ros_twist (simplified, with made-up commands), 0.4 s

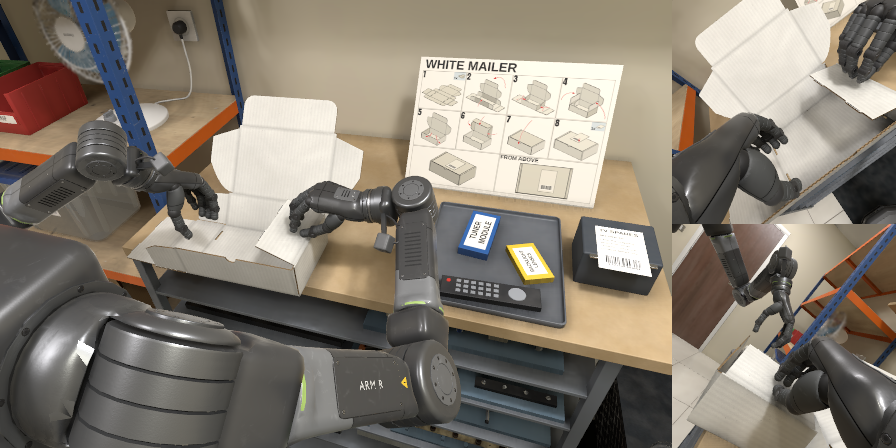R 477 -102 951, -3 66 -75, -5 75 66, 4, tips 16 39 123, 21 59 126, 4 59 125, -12 59 121, -28 61 110. L 427 89 966, -8 -15 -99, -99 14 6, 53, tips 15 -15 124, 21 -82 125, 4 -84 125, -12 -83 122, -27 -85 110. Base. Camera -97 -415 1470, 72 31 -62, 34 -94 -7

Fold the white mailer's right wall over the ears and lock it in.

right_twist: {linear: {x: -0.001, y: 0.002, z: 0.001}, angular: {x: 0.00, y: 0.00, z: 0.00}}
right_gripper: {position: 0.039}
right_thumb: {thumb_x: -0.002, thumb_y: -0.010, thumb_z: -0.001}
right_index: {index_x: 0.000, index_y: 0.000, index_z: 0.000}
right_middle: {middle_x: 0.000, middle_y: 0.000, middle_z: 0.000}
right_ring: {ring_x: 0.000, ring_y: 0.000, ring_z: 0.000}
right_little: {little_x: 0.000, little_y: 0.000, little_z: 0.000}
left_twist: {linear: {x: 0.102, y: 0.208, z: 0.007}, angular: {x: -0.55, y: 0.04, z: 0.23}}
left_gripper: {position: 0.046}
left_thumb: {thumb_x: 0.000, thumb_y: -0.011, thumb_z: 0.000}
left_index: {index_x: 0.000, index_y: 0.014, index_z: 0.000}
left_middle: {middle_x: 0.000, middle_y: 0.015, middle_z: -0.001}
left_ring: {ring_x: 0.000, ring_y: 0.012, ring_z: 0.000}
left_little: {little_x: -0.002, little_y: 0.015, little_z: 0.000}
cmd_vel: {linear: {x: 0.000, y: 0.000}, angular: {z: 0.000}}
